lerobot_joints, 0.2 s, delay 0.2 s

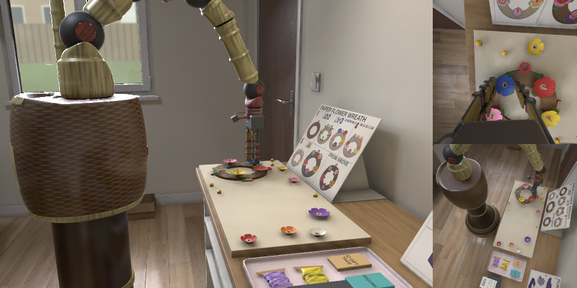R joints -5 45 36 70 0 28 14, 655 56 62, 0 0 -100, -16 -99 0, 47. Torso joints 406. Base. Camera -34 -1180 445, 38 90 -22, 92 -39 -2
{"j1.pos": -5.1, "j2.pos": 45.5, "j3.pos": 35.9, "j4.pos": 70.2, "j5.pos": -0.2, "j6.pos": 27.9, "j7.pos": 14.3, "grip.pos": 35, "t1.pos": 406.3, "forward.pos": 0.0, "left.pos": 0.0, "turn_left.pos": 0.0}

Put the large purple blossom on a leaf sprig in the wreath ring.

{"j1.pos": -5.1, "j2.pos": 45.5, "j3.pos": 35.9, "j4.pos": 70.2, "j5.pos": -0.1, "j6.pos": 27.9, "j7.pos": 14.1, "grip.pos": 49, "t1.pos": 406.3, "forward.pos": -0.1, "left.pos": -0.2, "turn_left.pos": 0.0}
